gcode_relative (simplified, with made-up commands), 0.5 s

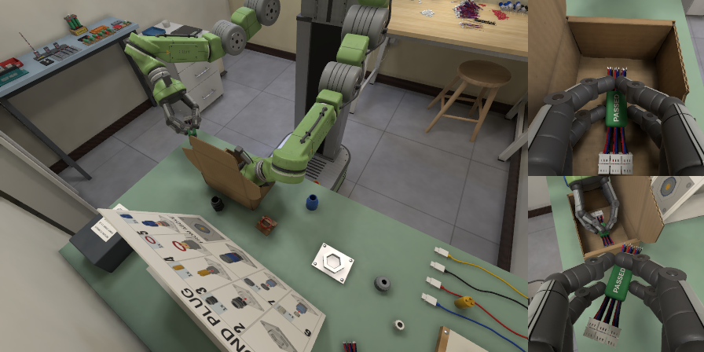R 598 -132 151, 23 71 -67, 95 -31 0, 0, tips 18 -7 146, 18 6 146, -18 21 147, -18 -19 146. L 620 36 32, 1 -74 -67, -100 -1 0, 0, tips 18 5 146, 18 -8 146, -18 -18 147, -18 20 147. Base. Camera 919 396 626, -46 -39 -80, -55 83 -8

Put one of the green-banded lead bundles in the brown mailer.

T2 G91 G1 X0.0 Y0.1 Z-1.7
T2 M100 (thumb) 0.0 4.6 0.7
T2 M100 (index) 0.0 -3.2 0.2
T2 M100 (middle) 0.0 -2.2 0.5
T2 M100 (ring) 0.0 1.0 0.8
